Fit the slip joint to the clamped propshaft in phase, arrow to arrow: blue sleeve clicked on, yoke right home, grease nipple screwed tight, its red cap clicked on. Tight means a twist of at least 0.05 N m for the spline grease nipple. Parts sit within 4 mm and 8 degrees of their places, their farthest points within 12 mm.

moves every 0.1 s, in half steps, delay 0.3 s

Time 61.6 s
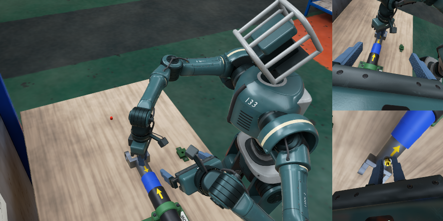C541 R482719432502600497495497400021e507664503 L513667387462552576587492549110e587691339

R500500500500458500500
R500500500500478500495
R500500500500494500500
R500500500
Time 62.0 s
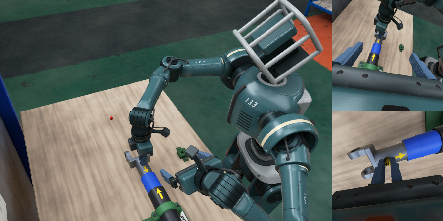C541 R482719432502600498541497409014e507665503 L513667387462552576587492549110e587691339

R500500500500500500496
R500500500500500500496
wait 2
R500500500500524500500
R500500500500552500500
R500500500500578500500
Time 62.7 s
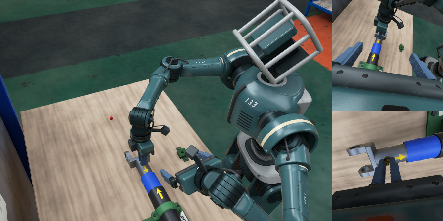C541 R482719432502600498544497410012e507665503 L513667387462552576587492548110e587691339

R500500500500598500500e502486501
R500500500501606498500
R500500500501610498500
R500500500500612500500
